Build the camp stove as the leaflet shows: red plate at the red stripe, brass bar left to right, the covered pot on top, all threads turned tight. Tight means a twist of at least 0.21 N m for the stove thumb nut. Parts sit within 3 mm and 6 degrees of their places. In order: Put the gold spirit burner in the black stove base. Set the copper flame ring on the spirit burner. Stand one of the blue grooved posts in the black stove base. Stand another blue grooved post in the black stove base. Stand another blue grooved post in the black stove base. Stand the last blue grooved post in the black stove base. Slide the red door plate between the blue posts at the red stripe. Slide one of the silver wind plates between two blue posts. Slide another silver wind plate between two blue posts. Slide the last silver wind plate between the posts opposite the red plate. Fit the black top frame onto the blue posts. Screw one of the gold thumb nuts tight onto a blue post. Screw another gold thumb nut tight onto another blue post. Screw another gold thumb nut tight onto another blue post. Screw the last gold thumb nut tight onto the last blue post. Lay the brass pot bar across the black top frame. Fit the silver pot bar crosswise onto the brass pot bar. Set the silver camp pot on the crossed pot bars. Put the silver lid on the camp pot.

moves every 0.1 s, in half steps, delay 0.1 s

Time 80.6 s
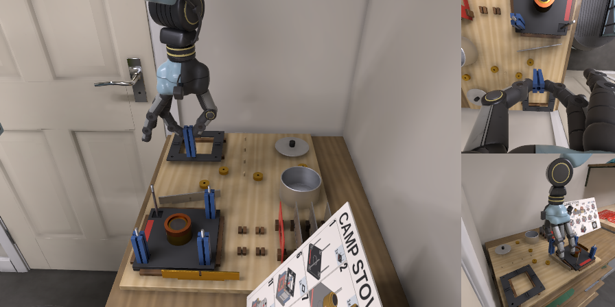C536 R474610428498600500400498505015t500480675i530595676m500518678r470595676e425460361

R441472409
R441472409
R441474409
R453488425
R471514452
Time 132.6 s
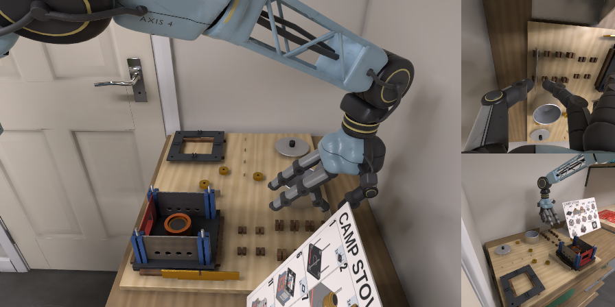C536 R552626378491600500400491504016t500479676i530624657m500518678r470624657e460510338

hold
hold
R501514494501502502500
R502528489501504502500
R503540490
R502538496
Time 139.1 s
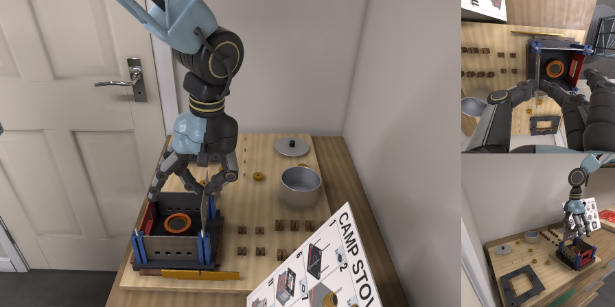C536 R486615380491600502401491505000t500489675i530595676m500508677r470595676e426465330

hold
R500500500
hold
hold
R500516500
R500532500
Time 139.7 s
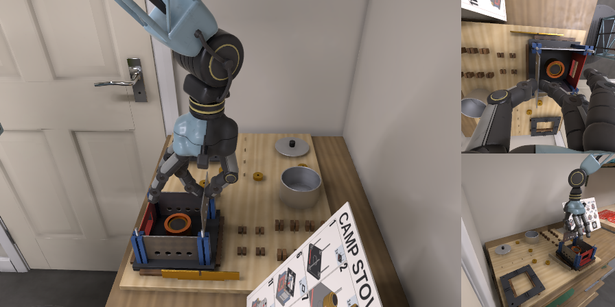C536 R486616380491600502401491505000t500489675i530595676m500508677r470595676e427465330

R500548500
R500552500
R497550500
R500542500
R500530500
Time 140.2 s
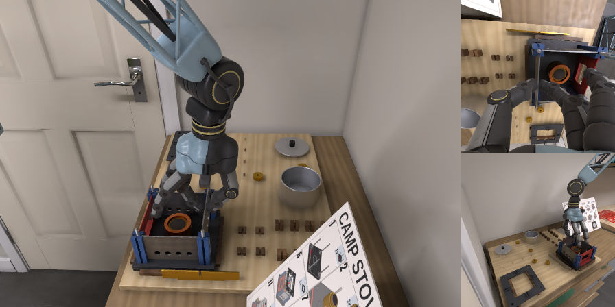C536 R486627380491600502401490505000t500489675i530595676m500508677r470595676e433471331

R500518500
R498512501
R498510501
R500508500
hold
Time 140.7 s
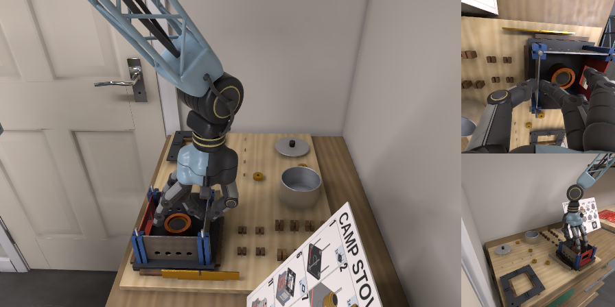C536 R486633380491600502401491505000t500489675i530595676m500508677r470595676e436474332

hold
Rt500513494m500480490
Rt500504498m500493497
Rt500499500m500500501
Rm500501500
Rt500499500
Rt500499500m500500499
Rt500497500m500502499
Rt500493500i500510495m500508500r500510495
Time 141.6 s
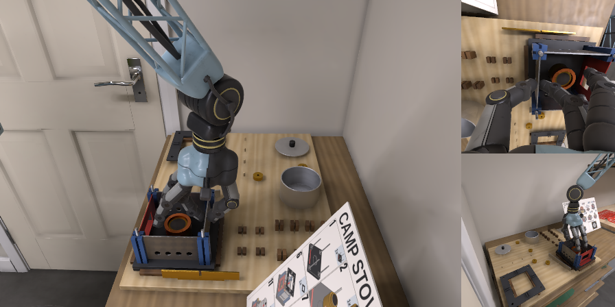C536 R486633380491600502401491505001t500486675i530595676m500510678r470595676e436475332

Rt500493500i500519489r500517491
Rt500495500i500520488r500520488
Rt500498500i500518488r500516489
Ri500511492r500512490
Ri500507494r500509493
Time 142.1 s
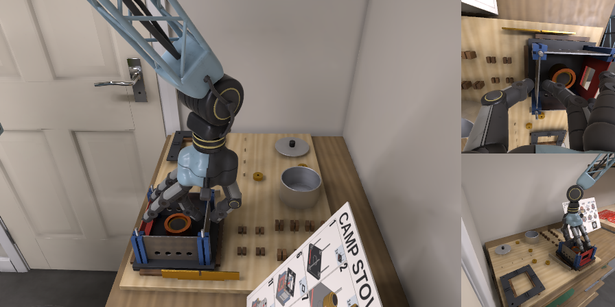C536 R486633380491600502401491505015t500480675i530619662m500518678r470617663e436475332

Ri500504496
R500498500
R500490500r500501499
R500480500
R498468501i500501500
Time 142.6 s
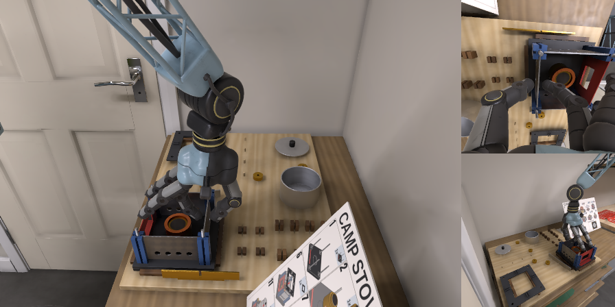C536 R486632380491600502401491505015t500480675i530624657m500518678r470624657e436474332

R498462501
R500472500
R499488498
hold
R500500500
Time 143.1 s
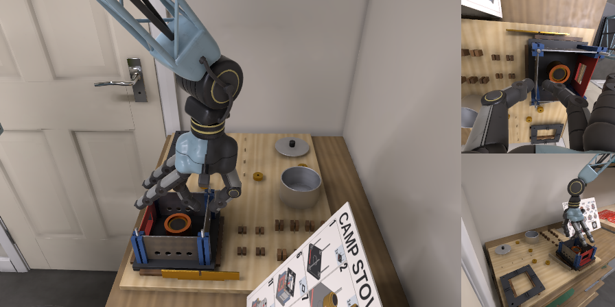C536 R486626380491600502401491505015t500480675i530625657m500518678r470625657e432470331

Rt500500501
Rt500490504i500495504m500510503r500495504
Rt500470508i500485512m500532507r500485512
Rt500443504i500477516m500555504r500474517
Rt500442498i500474515m500556497r500472516
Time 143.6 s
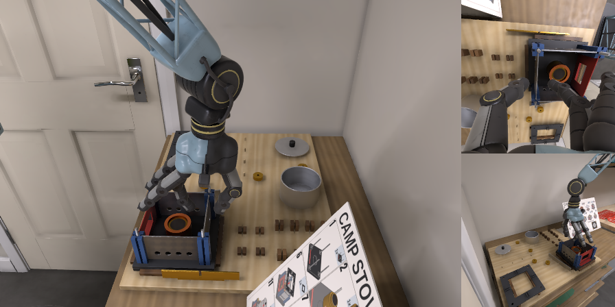C536 R486626380491600502401491505037t500470680i530619662m500530682r470619661e432470331

Rt500454492i500480510r500480510
Rt500476493i500488505m500521494
Rt500488496
hold
R500496500t500499499i500497501m500499500r500497501
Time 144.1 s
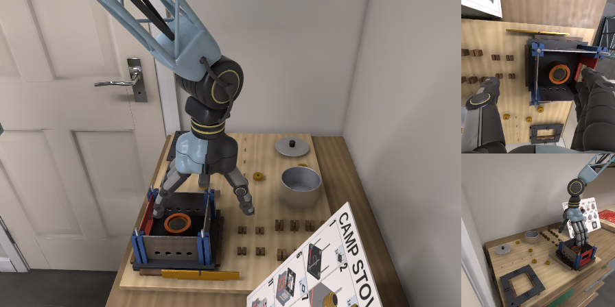C536 R486626380491600502401491505152t500410677i530591678m500589679r470591678e432470331

R499472506t500504500i500494501m500495500r500494501
R495450516t500508499i500491500m500491500r500491500
R482452549t500510500i500490500m500490500r500490500
R472476582t500510499i500490499m500490499r500490499
R467502605t500509500i500490500m500490500r500490500
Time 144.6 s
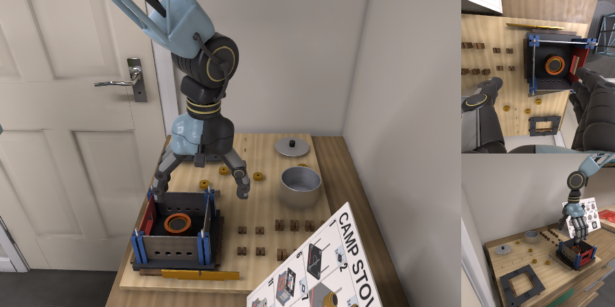C536 R484618387491600502401491505137t500418676i530579679m500578679r470579678e428466333

R465518609t500507500i500490500m500490500r500490500
R464524608500500500500t500506500i500490500m500490500r500490500
R466524607t500506500i500489500m500489500r500489500
R464524608t500507499i500489500m500489500r500489500
R464524608t500508499i500489500m500489500r500489500
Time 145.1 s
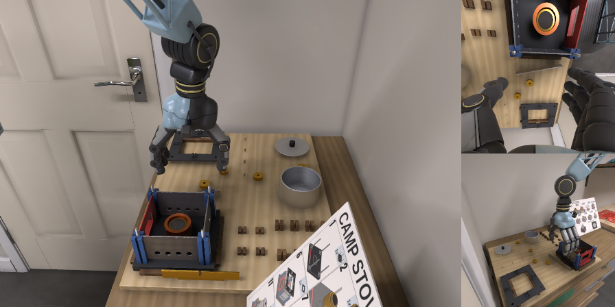C536 R475622414491600501401491505110t500428677i530563678m500562678r470563678e433468350

R466524607t500509499i500489500m500489500r500489500
R466524607t500509500i500489500m500489500r500488500
R464524608t500510500i500488500m500488500r500488500
R464524608t500510500i500488500m500488500r500488500
R464524608t500511500i500488500m500488500r500489500
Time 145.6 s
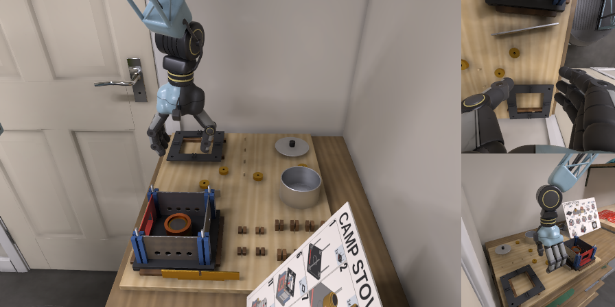C536 R466629442491600501401491505081t500441676i530546678m500545678r470545678e438473370

R466524607t500510500i500489500m500495500r500489500
R466524607499500498500t500510500i500495500m500495500r500495500
R466526601t500511500i500496500m500496500r500496500
R474530575t500512500
R486534541t500503500i500499500m500499500r500499500
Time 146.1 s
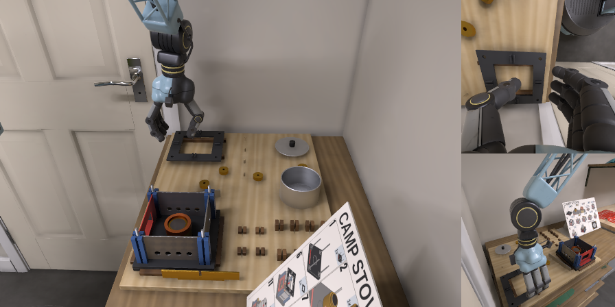C536 R458635467491600500401491506058t500454676i530535678m500535678r470535678e440481391

R495524514t500504499i500496499m500496499r500496499
Rt500502500i500499500m500499500r500499500
Rt500505500
Rt500505500i500501500
Rt500506499i500498499m500497499r500497499
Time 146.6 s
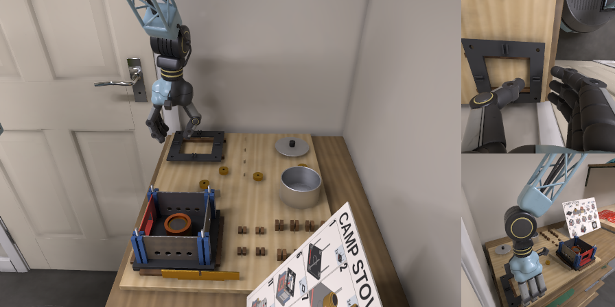C536 R457639472491600500401491506047t500462676i530532678m500533678r470533678e441485397

Rt500502500i500501500m500500499r500501500
Rm500501500r500501500
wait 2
R502514499
R502530496501500502500
R502540496
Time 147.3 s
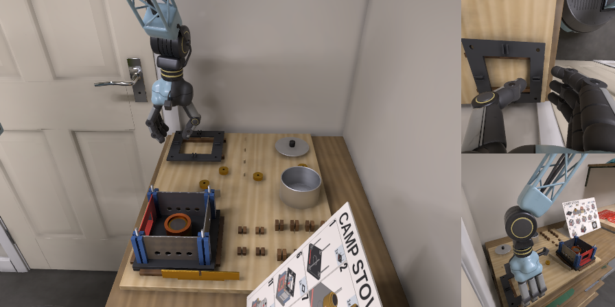C536 R457639472491600500401491505045t500465676i530533678m500533678r470533678e442486397

R502540499
R500530500
R499522498
R500510497
R500504500
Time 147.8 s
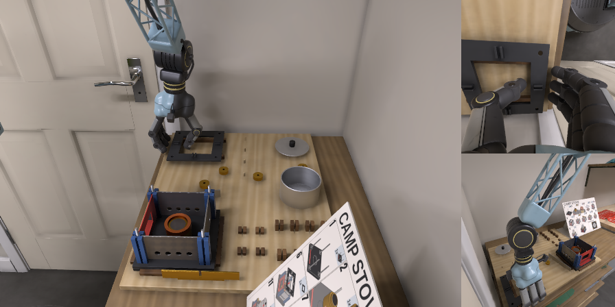C536 R457649472490600501401490505045t500465676i530533678m500533678r470533678e445491400

hold
hold
hold
Rt500503500i500497500m500497500r500497500
Rt500506500i500493500m500493500r500493500
Rt500509500i500490500m500490500r500490500
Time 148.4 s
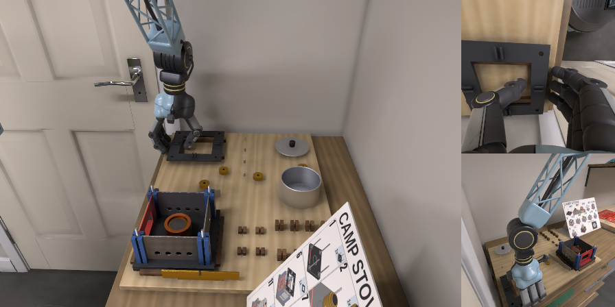C536 R457649472491600501401491506043t500466675i530532678m500533678r470532678e444491400

Rt500511500i500489500m500489500r500489500
Rt500511500i500495500m500495500r500501500
Rt500501499i500499499m500500499r500500499
R497502500t500510496i500495498m500496498r500495498
Rt500520492i500489496m500489496r500488497
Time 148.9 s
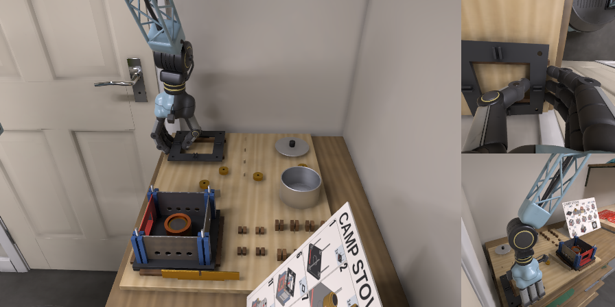C536 R457649472491600501401491505028t500472676i530524678m500524678r470525678e444491400

Rt500525490i500487496m500487496r500487496
Ri500488496
Rt500525490i500486496m500486496r500487496
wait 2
R500472500
R499442496
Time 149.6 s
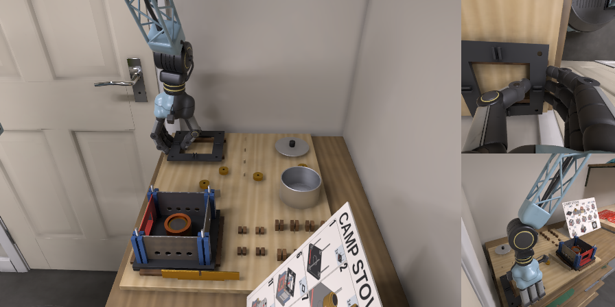C536 R457649472491600501401491505025t500474675i530522678m500522678r470523677e445492400

R500422470
R498422441500500497500
R499438413
R497454397
R496464390499500498500
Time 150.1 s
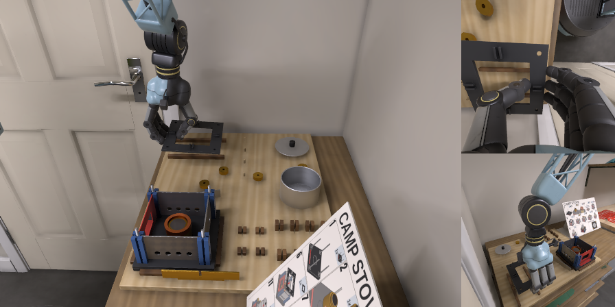C536 R456632459492600501400492505025t500474675i530522678m500522678r470522677e439478388

R496464390
R495464388500500497500
R497466387500500497500
R497466387498500497500
R495464391498500497500
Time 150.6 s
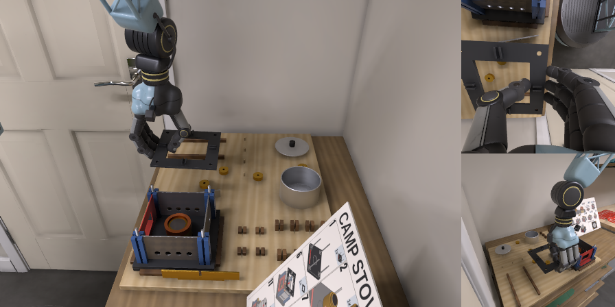C536 R455624430494600502400494505025t500474675i530522678m500522678r470522677e430464367

R495464391
R497464387499500498500
R498464388500500497500
R498470391
R495494398498500497500
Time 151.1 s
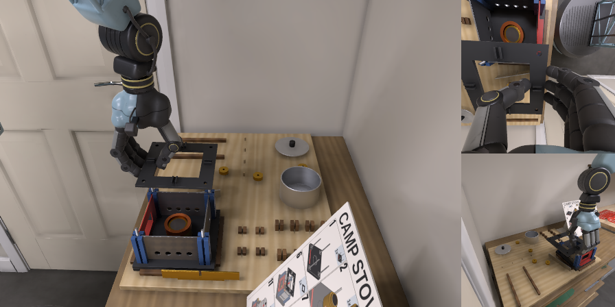C536 R454615402496600502400496505025t500474675i530522678m500522678r470522677e416453349

R495522408
R498542444499500498500
R499548476
R500532497
hold
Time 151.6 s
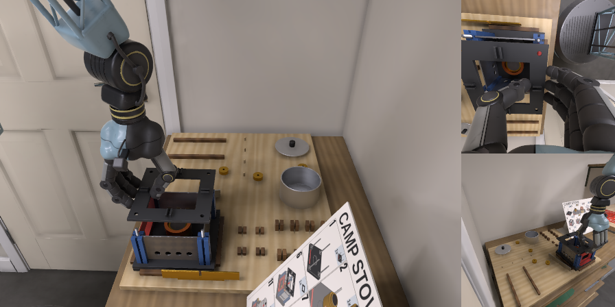C536 R453622386496600501400496505025t500474675i530522678m500522678r470522677e414454341

hold
hold
hold
hold
hold
hold
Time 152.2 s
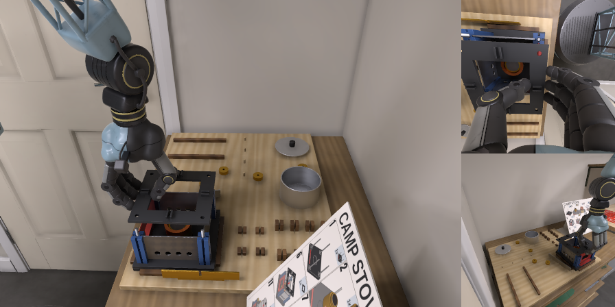C536 R453623386497600501400497505025t500474675i530522678m500522678r470522677e415454342

hold
R500500490499502496500
R500500477
R499500473
R501500474498500497500
hold
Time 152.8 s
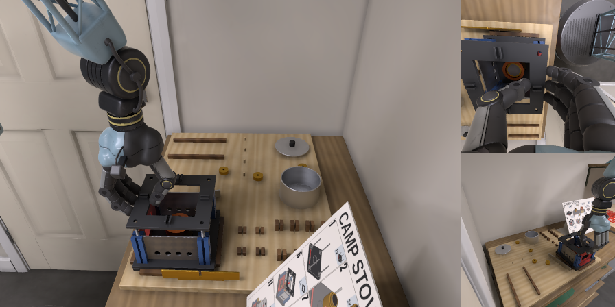C536 R453623382498600501400498506025t500474675i530522678m500522678r470522677e414454341

R500498497
hold
hold
hold
hold
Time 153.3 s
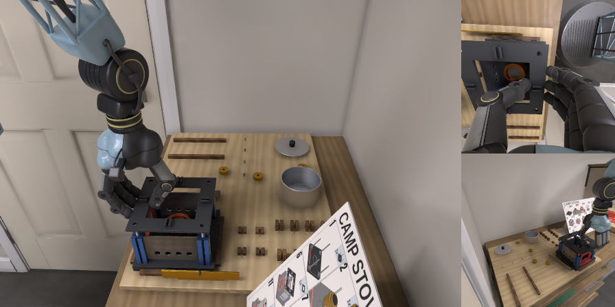C536 R453623381499600499400499506025t500474675i530522678m500522678r470522677e414453342

R500502500
R500506500
R500508500
R500508500
R499508498
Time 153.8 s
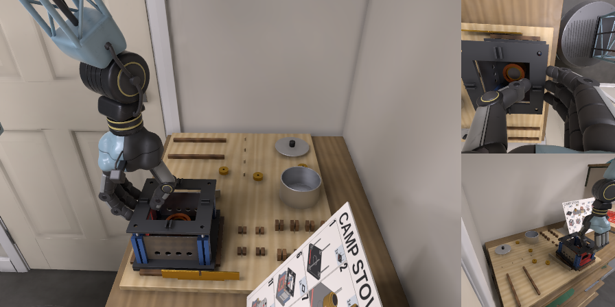C536 R453625381499600499400499506025t500474675i530522678m500522678r470522677e415454342

R499508498
R500508500
R500508500
R500508500
R500508500
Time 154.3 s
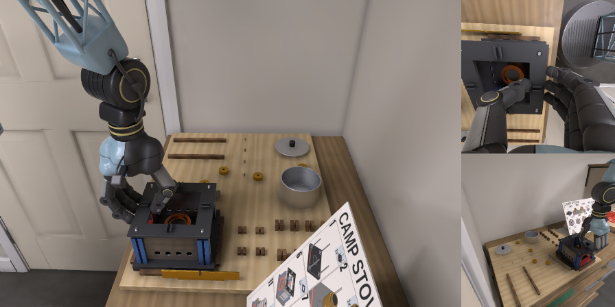C536 R453627381499600499400499506025t500474675i530522678m500522678r470522677e417455343

R500508500
R500508500
hold
hold
hold
